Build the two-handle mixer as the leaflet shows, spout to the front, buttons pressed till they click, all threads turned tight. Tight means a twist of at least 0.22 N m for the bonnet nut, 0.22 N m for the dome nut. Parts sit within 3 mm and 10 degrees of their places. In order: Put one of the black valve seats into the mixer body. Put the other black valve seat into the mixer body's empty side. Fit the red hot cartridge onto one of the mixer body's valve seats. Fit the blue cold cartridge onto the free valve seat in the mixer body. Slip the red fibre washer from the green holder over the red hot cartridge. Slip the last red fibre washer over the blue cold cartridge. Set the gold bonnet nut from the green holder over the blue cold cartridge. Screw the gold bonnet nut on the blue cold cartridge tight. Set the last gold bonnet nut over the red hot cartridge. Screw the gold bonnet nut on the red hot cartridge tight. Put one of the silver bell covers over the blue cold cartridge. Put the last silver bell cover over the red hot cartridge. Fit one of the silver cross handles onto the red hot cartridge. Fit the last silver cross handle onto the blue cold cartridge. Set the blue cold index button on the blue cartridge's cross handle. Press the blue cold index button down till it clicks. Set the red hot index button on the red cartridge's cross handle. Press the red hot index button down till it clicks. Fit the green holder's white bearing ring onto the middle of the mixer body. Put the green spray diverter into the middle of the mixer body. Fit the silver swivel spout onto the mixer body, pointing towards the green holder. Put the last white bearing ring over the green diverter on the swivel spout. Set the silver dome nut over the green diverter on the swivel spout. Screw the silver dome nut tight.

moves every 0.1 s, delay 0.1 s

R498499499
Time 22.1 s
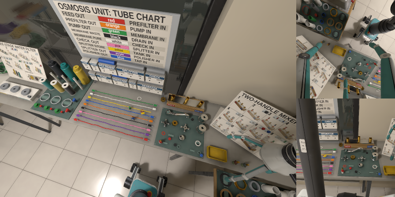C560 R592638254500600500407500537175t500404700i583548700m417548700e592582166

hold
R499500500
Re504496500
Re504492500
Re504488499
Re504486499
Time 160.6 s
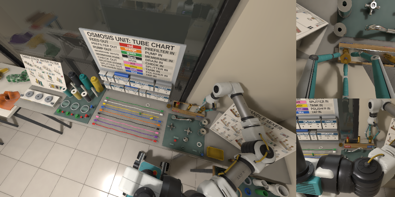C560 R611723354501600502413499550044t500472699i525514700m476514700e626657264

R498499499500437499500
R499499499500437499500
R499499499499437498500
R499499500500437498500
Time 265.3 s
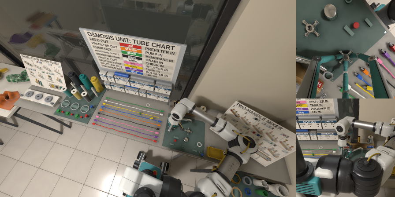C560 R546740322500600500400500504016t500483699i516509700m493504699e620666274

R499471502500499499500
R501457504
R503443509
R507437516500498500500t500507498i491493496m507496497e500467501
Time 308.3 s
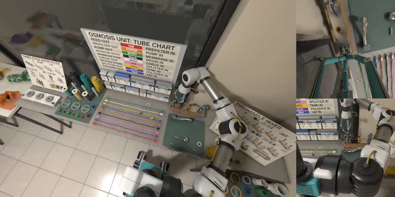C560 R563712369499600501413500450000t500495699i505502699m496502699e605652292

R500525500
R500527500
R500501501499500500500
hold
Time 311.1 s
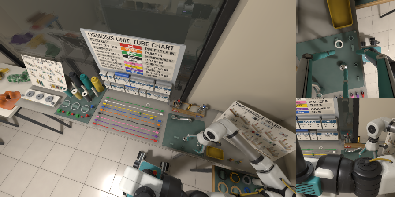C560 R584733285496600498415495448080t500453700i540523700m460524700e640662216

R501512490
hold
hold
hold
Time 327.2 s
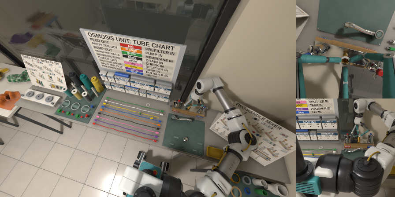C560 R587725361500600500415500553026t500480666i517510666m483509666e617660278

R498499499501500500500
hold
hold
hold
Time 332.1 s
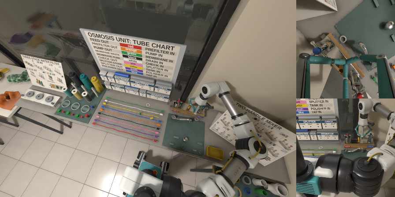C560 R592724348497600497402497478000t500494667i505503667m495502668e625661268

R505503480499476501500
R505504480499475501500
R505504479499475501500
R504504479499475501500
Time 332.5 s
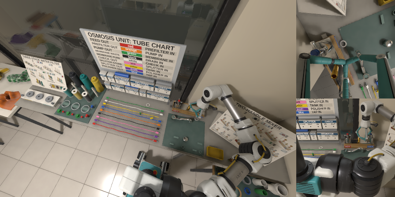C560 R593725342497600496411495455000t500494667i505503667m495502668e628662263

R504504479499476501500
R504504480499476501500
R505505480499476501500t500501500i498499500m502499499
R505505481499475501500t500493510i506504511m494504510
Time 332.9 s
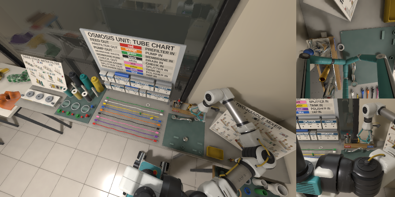C560 R595727336497600494426494433000t500494667i505503668m495502668e630663258

R505506481499475501500t500476524i516509520m478513524
R505506482499475501500t500473524i529517526m472516525
R505506484499476501500t500474517i524514518m478513516
R506506486499476501500t500487507i515509509m488507507
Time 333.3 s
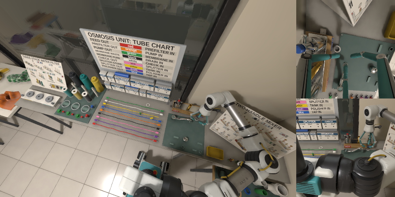C560 R597730330498600492451492413064t500462695i534519696m467519695e632663253

R505506488499477501500
R505506491499479501500m498501501
R505505494500482501500
R504505496500484501500
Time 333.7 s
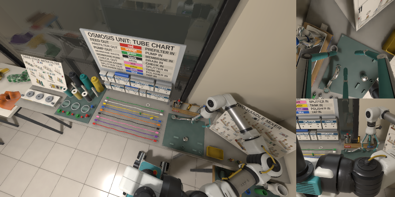C560 R599732327498600491470491405070t500459697i536521697m464521697e633664251

R504505498500485500500
R504506500499485500500
R505506502499484500500
R505507504499484501500
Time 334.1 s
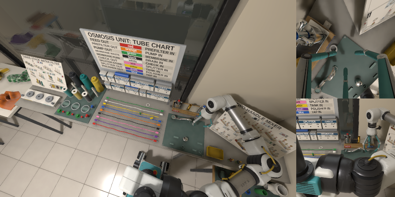C560 R601734327499600490487490401070t500459697i536521697m464521697e633665251

R504507505500485501500e499501502
R502508504500489501500e499500502
R500508503500493500500
hold
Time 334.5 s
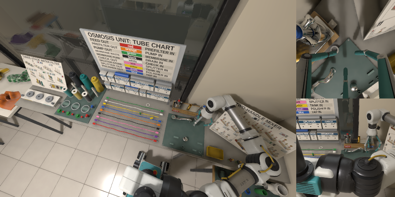C560 R603737328500599490502490401070t500459697i536521697m464521697e633665252

hold
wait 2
R499499499
R499501499
R499503499
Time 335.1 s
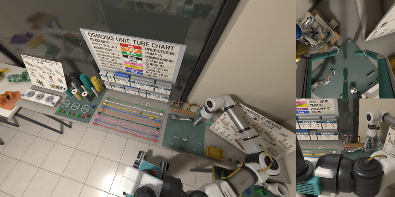C560 R603738328500599490502490401070t500459697i536521697m464521697e633665252

R499504499
R499504499
R499504499
R499504499
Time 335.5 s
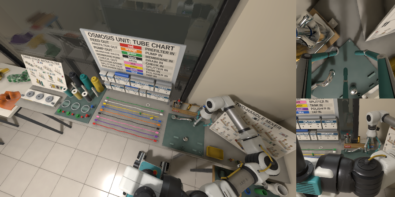C560 R603740328500599490502490401070t500459697i536521697m464521697e633666252

R499504499
R499503499
R499503499
R499503500
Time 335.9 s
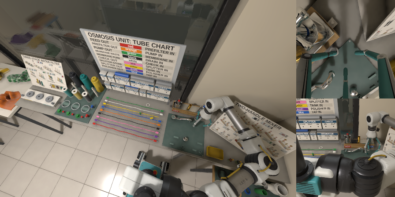C560 R603741328500599490502490401070t500459697i536521697m464521697e633667252

R499503500
R499503500
R499502499
R498502499
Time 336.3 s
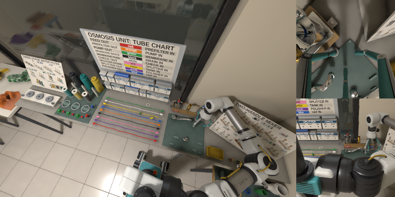C560 R603743328500599490502490401070t500459697i536521697m464521697e633667252

R498502499
R498503500
R499504500
R499498499
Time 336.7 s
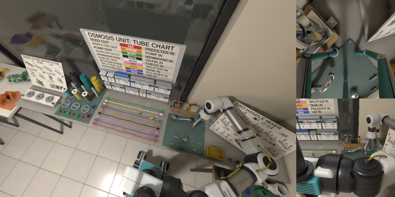C560 R603743329500600490502490400070t500460696i536521697m464521697e633668252

Rt500498501
hold
hold
hold
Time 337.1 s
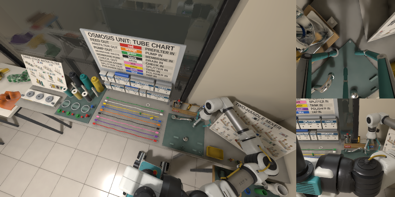C560 R603743328500600490502490401070t500458697i536521697m464521697e633667252

hold
R499499493
R500498487
R500498480
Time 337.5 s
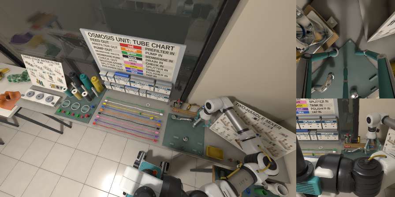C560 R603743327500600490502490400072t500455697i536521697m464521697e633667250

R500498477500500500500t500503500
R501498476t500508499
R501498477t500515499
R500498481t500523498
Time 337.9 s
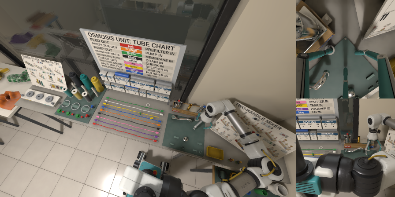C560 R603742322500600492502492400083t500439698i536521697m464521697e636667244

Rt500531498
Rt500538497
Rt500543496
Rt500544495
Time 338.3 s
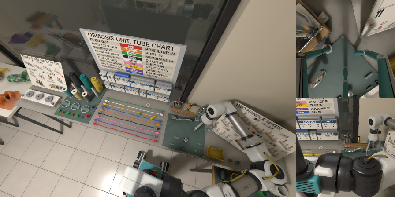C560 R604742320500600492502492400086t500435698i536521697m464521697e636667241

hold
hold
Rt500544496
hold
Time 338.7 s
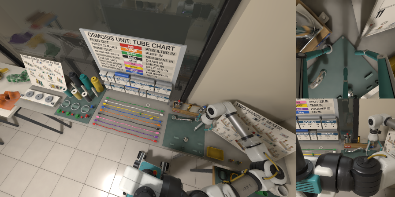C560 R604742319500600492502492400086t500435698i536521697m464521697e636667241

hold
hold
hold
hold
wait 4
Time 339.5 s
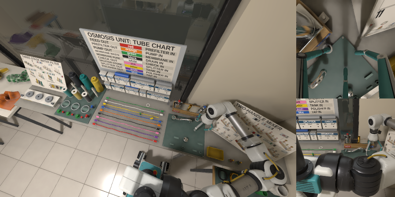C560 R604742319500600492502492400086t500435698i536521697m464521697e636667241

hold
hold
hold
hold
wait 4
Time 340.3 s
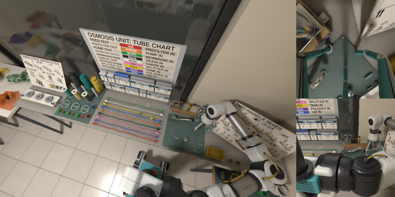C560 R604742319500600492502492400086t500435698i536521697m464521697e636667241

hold
hold
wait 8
R500499493
R500499497
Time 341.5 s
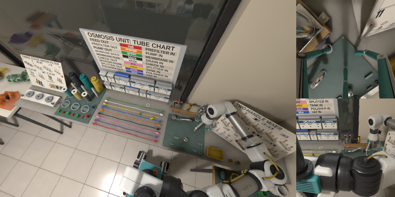C560 R604742319500600492502492400086t500435698i536521697m464521697e636667241

R499499501
R499499503
R499499505
R499499506
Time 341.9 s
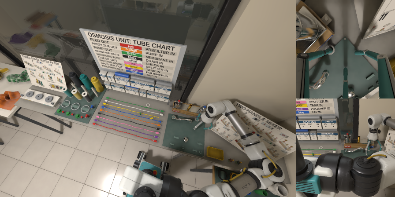C560 R604742323500600492502492400079t500446698i536521697m464521697e635667245

R499499506t500531495
R499499506
hold
hold
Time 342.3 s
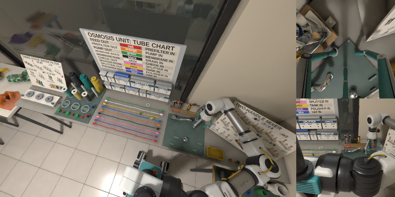C560 R603743327500600491502491400069t500461697i536521697m464521697e634668249

R499498497
Rt500517496
Rt500489502
Rt500482504
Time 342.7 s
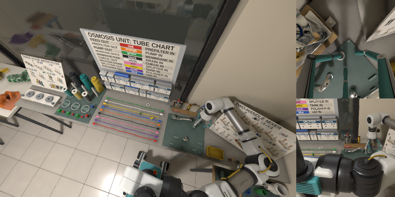C560 R603743327500600490502490400057t500478693i536521697m464521697e633668251

Rt500483503
hold
hold
hold
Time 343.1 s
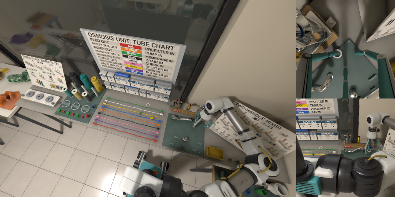C560 R603743328500600490502490400070t500459697i536521697m464521697e633668251

hold
hold
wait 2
R499498498
R499498496
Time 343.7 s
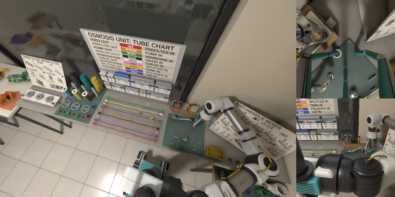C560 R603743327500600490502490400070t500459697i536521697m464521697e633668251

R499498494
R498499493
R498499493
R498499493
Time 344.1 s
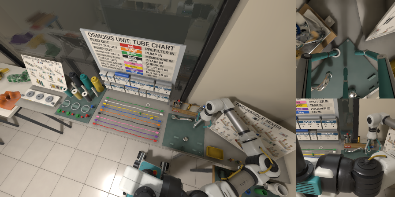C560 R603743326500600490502490400070t500459697i536521697m464521697e634668249

R499499493
R499499493
R499498493
R498498492
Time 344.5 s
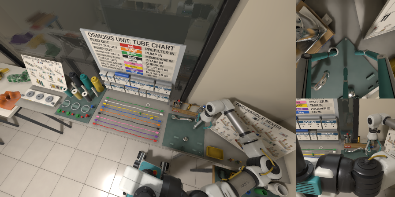C560 R603743323500600490502490400070t500459697i536521697m464521697e634667247

R498498492
R499499492
R499499493
R499499493
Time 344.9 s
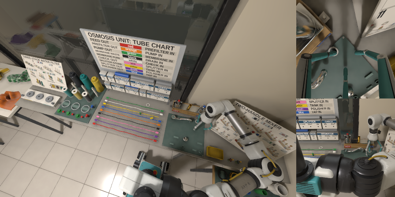C560 R603743321500600490502490400070t500459697i536521697m464521697e635667245

hold
R498499496
hold
hold
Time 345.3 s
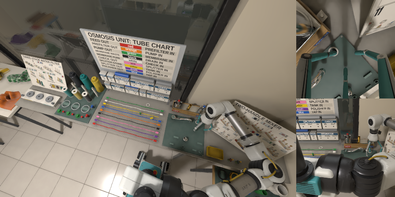C560 R603743320500600490502490400070t500459697i536521697m464521697e635667244

hold
R499493500500501500500t500503491i497498491m503498491
R499488500500503500500t500509476i492495476m508496476
R499486500501506499500t500512473i490494473m510494473
R498489499501509499500t500506491i497498495m503498495
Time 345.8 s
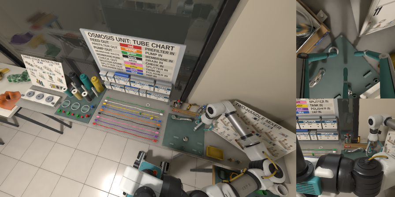C560 R603740320500600491499491400049t500468674i527515675m473515675e636667244

R498493498501511499500t500504498i495498498m505497498
R498494498501513499500t500502496i498499495m502499495
R497494497501516499500t500501493i499500490m501500490
R496493496501519499500t500500495i501500494m499501494
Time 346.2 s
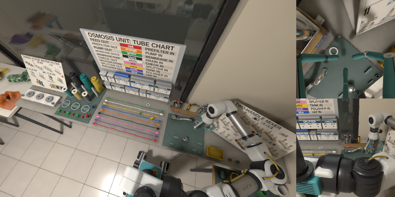C560 R603739320500600492488492401041t500473670i523513671m477513671e636666243

R496493496501519499500t500501499i500500498
R496494496501517499500t500501500
R497496497501514500500
R497497498501511500500
